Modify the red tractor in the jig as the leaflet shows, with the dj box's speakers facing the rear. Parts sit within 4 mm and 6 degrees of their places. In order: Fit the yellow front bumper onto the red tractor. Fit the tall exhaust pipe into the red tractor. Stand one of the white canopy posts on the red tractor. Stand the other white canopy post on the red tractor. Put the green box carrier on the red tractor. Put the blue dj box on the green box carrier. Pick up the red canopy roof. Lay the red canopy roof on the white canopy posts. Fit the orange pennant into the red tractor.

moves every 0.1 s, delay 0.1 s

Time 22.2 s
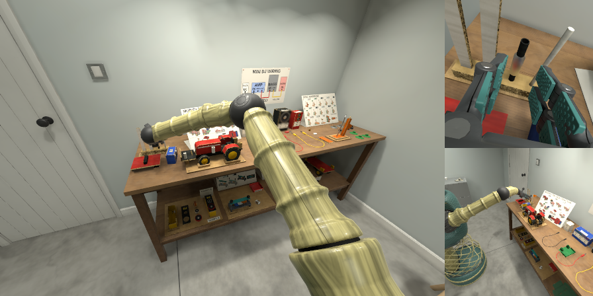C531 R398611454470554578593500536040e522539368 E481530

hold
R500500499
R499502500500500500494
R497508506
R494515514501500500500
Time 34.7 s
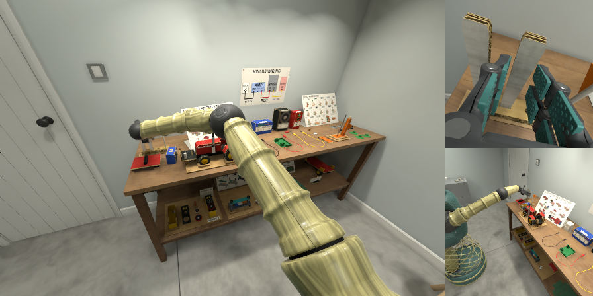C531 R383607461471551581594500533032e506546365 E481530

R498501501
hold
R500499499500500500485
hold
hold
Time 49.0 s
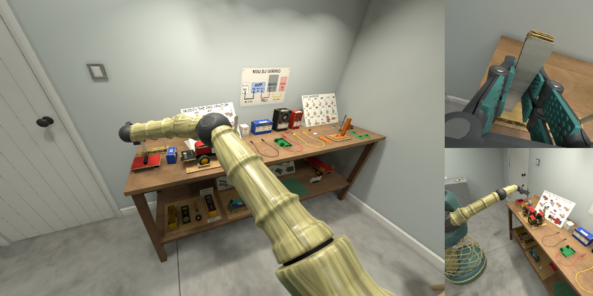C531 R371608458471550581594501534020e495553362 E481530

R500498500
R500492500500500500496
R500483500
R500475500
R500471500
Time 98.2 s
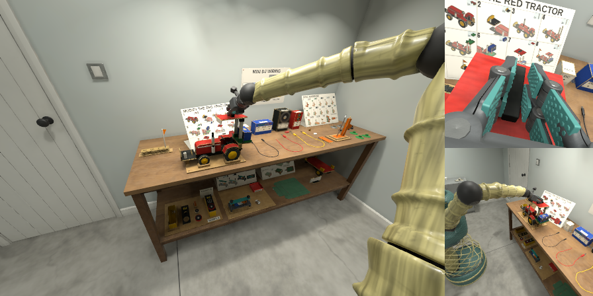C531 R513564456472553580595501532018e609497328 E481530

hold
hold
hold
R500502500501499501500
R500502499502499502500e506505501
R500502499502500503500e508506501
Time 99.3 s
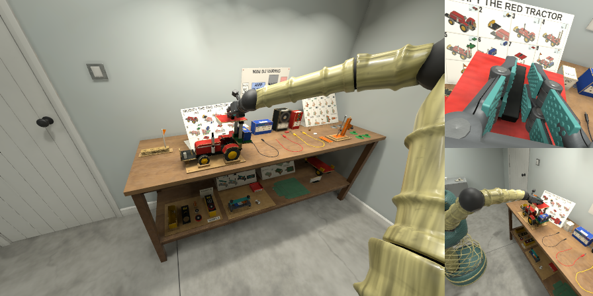C531 R514566456469546583594503534017e616504329 E481530

R499501500500500501500
hold
hold
R500501500500500501518
hold
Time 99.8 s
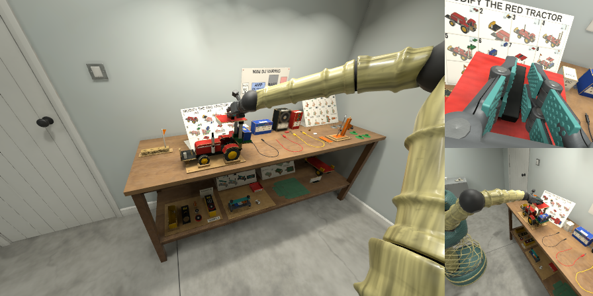C531 R513566456468546583594504534017e616504330 E481530

hold
hold
hold
hold
hold
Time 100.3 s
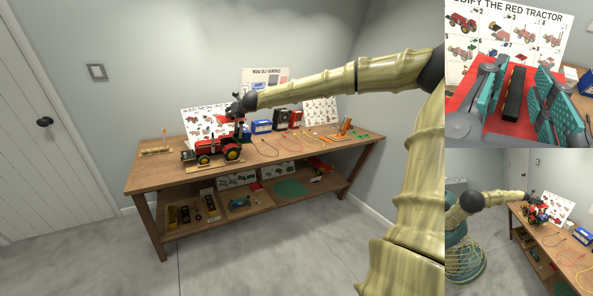C531 R514566456468545583594504534036e617505330 E481530

hold
R501490496
R499479493
R488473492499499500500
R473476495499498499500
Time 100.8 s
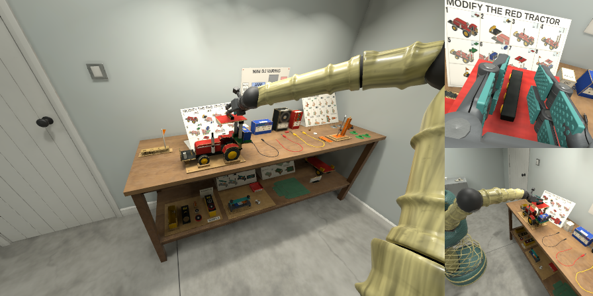C531 R513561454468546583594505534036e616502327 E481530

R459488500499497499500
R452500503499497499500
R450508504499497499500
R449513503499496499500e459496519
R451517503499496499500e460500520
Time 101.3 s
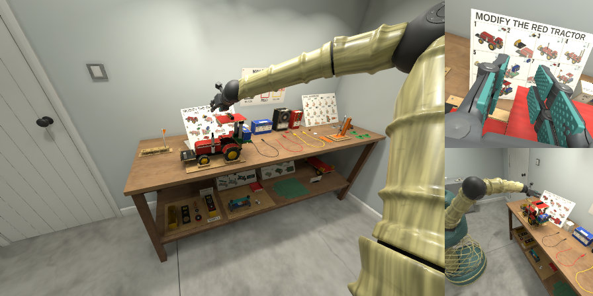C531 R490558455464548580592504539036e599495331 E481530

R451520503499496499500
R453524504499497499500
R453526503499497500500
R454526503499497500500
R455525503499497499500
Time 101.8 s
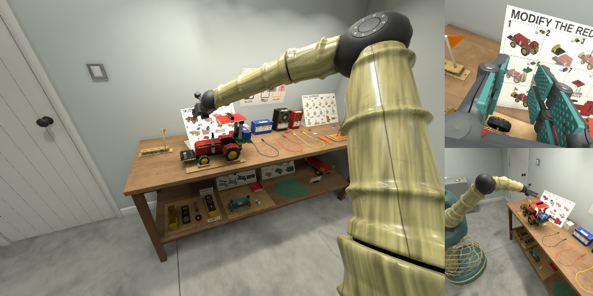C531 R464571456460551576590503544036e578497343 E481530

R455526503499496499500
R455526503499496500500
R456526503499497499500
R456526503499497499500
R455525503500497499500
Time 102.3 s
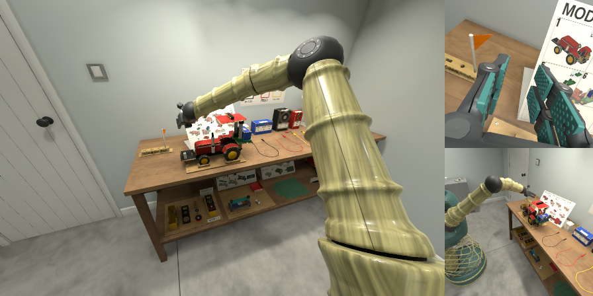C531 R439585458457554572587503550036e557505353 E481530

R457525503500497499500e461518511
R461523503499497500500e463517508
R465519502500497500500
R471516502500498500500
R477513502500498500500
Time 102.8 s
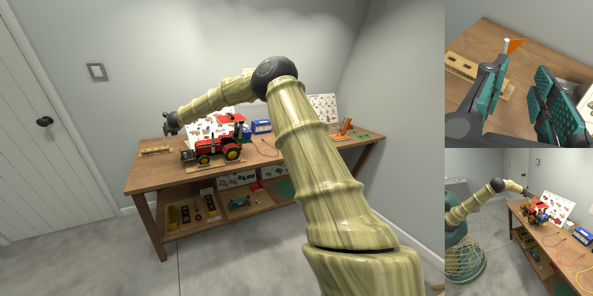C531 R417598460454555569584502554036e536515358 E481530

R482510502500498500500
R487507501
R493503500
hold
hold
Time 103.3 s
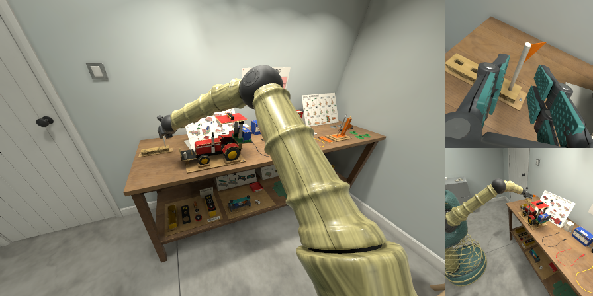C531 R410602460453556568583502556036e528520360 E481530

hold
R498509504500498499493
R495520507500497499500
R493530511500496500500
R494532513500495501500
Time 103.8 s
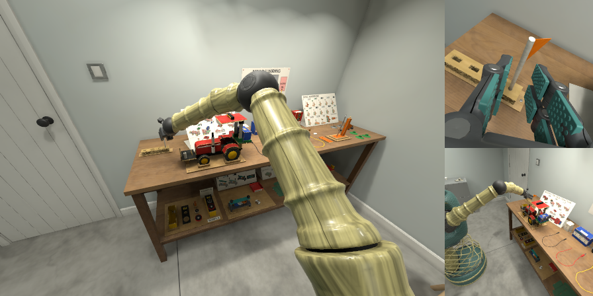C531 R408608463451556567581502558029e527523361 E481530

R492527515501496501500
R490520515501498500500
R488513514e478513500
R489506512
R494502507
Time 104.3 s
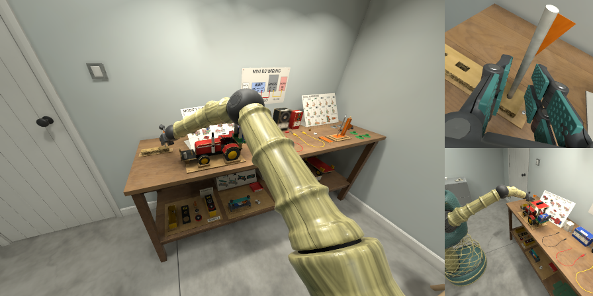C531 R403620471448556564578502562029e520535365 E481530

R497501502
hold
R499499499500499500479
R500499500
hold
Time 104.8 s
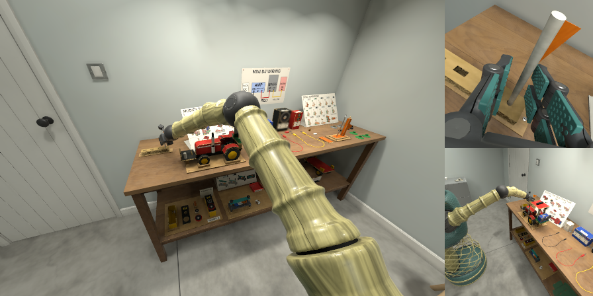C531 R402620472447556564578502563025e517537365 E481530

hold
R500498500500500500497
R502492500
R501484500
R501475500
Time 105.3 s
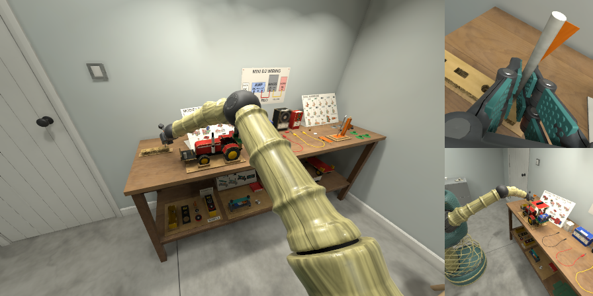C531 R402618472447556564578502563006e517536365 E481530

R501472500
R501476500
R500483500
R498492499
R498497499
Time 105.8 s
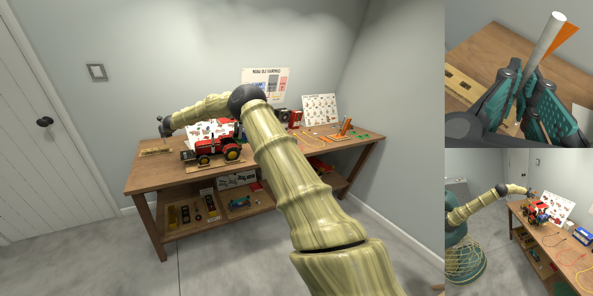C531 R402606472447556564578502563006e521532364 E481530

hold
hold
R506497493500506500500e493483490
R514493486500512500500e490468481
R518487480501516500500e493465479
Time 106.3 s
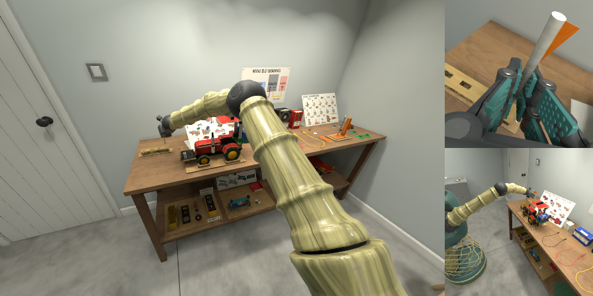C531 R404606470451556567581502558006e520529362 E481530

R522486479501518499500
R523488479500519499500
R523488479500519499500
R521487477500519499500
R522487477500519499500
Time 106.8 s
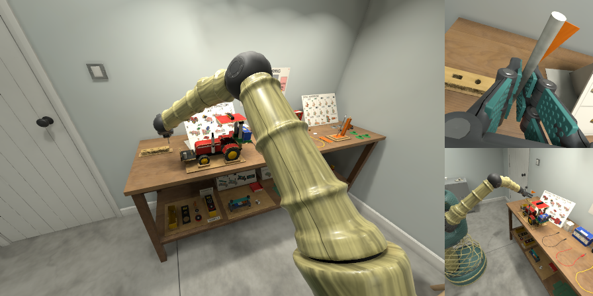C531 R416599459475555580596501529006e518513353 E481530

R522488478500519499500
R522488478500519499500
R522488478500519499500
R522488478500519499500e488485481
R522490478500520499500
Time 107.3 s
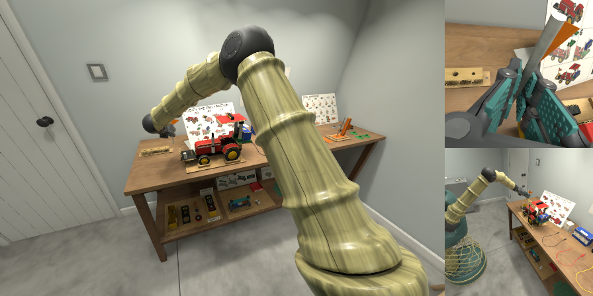C531 R428592447504554584600501495006e515502343 E481530

R522492477500520499500
R523494477500519499500
R523496478500519498500
R522498478499519498500
R520502479499518499500
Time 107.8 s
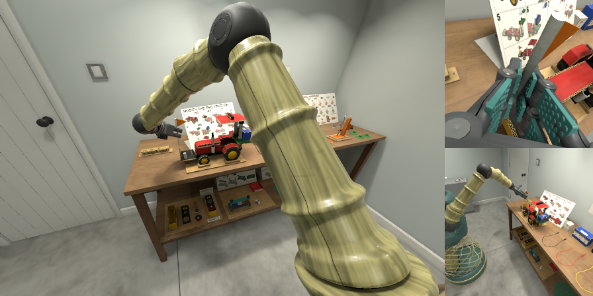C531 R441589435533554578592500461006e509496335 E481530

R515510484500513499500
R509516491500508499500
R503513497
R501504499500502500500
hold
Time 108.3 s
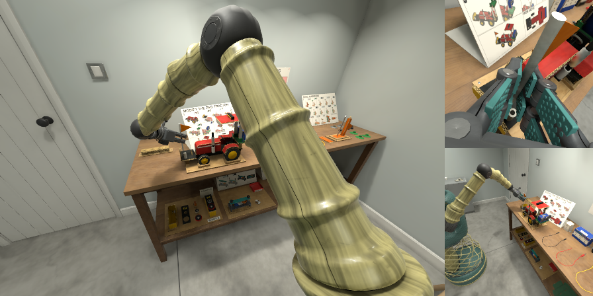C531 R446594430546553571584499446006e506497334 E481530

hold
R503502497500500499500
R507504493501500498500
R506505494
R502507497
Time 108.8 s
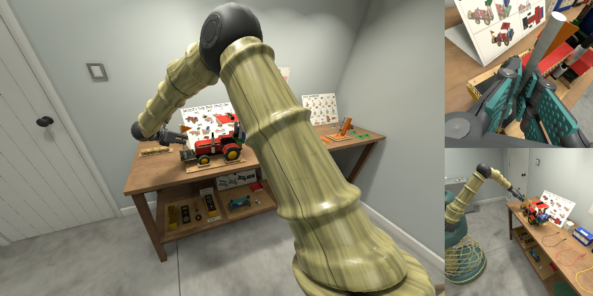C531 R448595428547552571584499446006e506497334 E481530

R500509500
R500509500
hold
R500501500
hold
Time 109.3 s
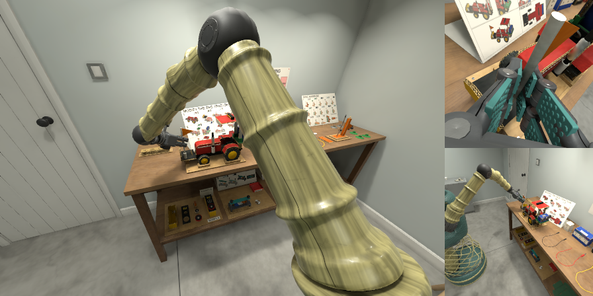C531 R448598428547552571584499446006e505498334 E481530

hold
R500507500
R500514500
R500518500
R500515500
R500508500
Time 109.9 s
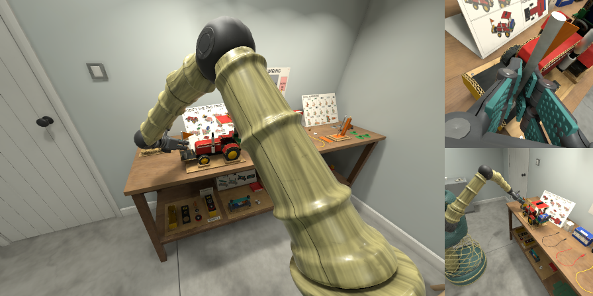C531 R449604428547552571584499446006e503501336 E481530

hold
hold
R500501500500499500522
hold
hold
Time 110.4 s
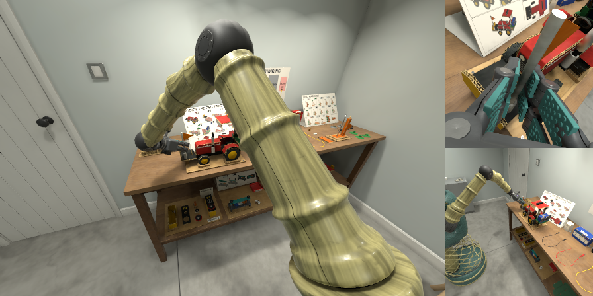C531 R448606428546552572584499446021e503501337 E481530

hold
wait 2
R494498491
R488495481
R483491474
R481488471
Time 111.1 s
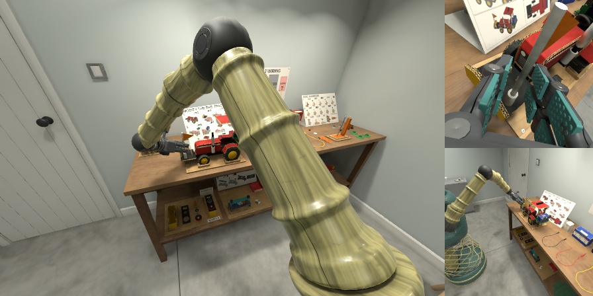C531 R446605424546552572584499446028e501500335 E481530

R482479472500501500500e491486480
R484469474
R484464476
R487468480
R490476485
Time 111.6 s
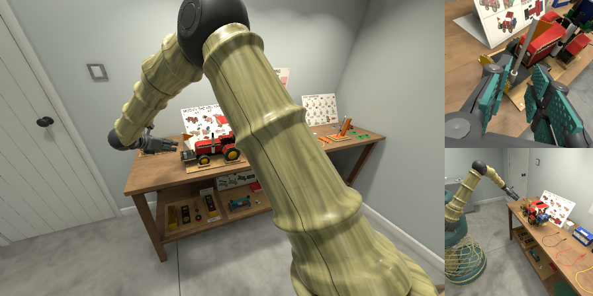C531 R437592409547552572584499446028e498493325 E481530

R493482490
R496491495
R499497499
hold
hold
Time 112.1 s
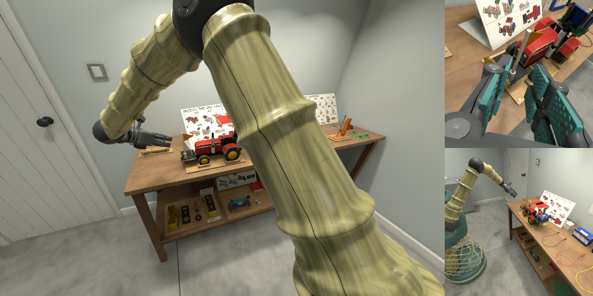C531 R433584404547552572584499446028e499489320 E481530

hold
hold
hold
hold
hold
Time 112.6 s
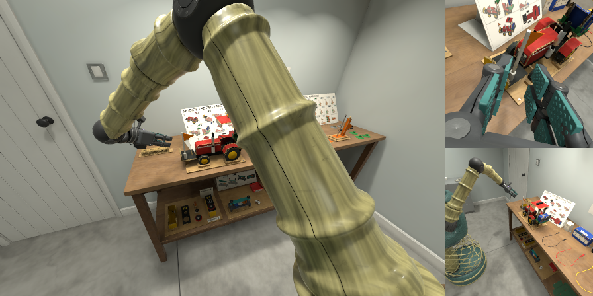C531 R433584404547552572584499446028e499489320 E481530

hold
hold
hold
hold
hold
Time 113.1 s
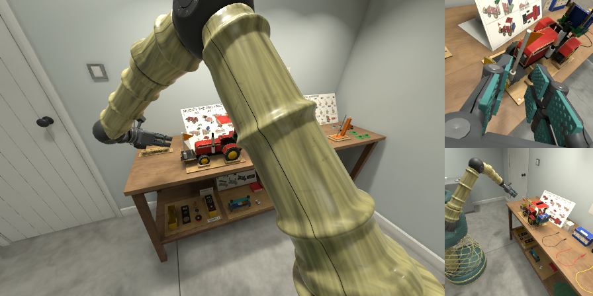C531 R433584404547552572584499446028e499489320 E481530

done
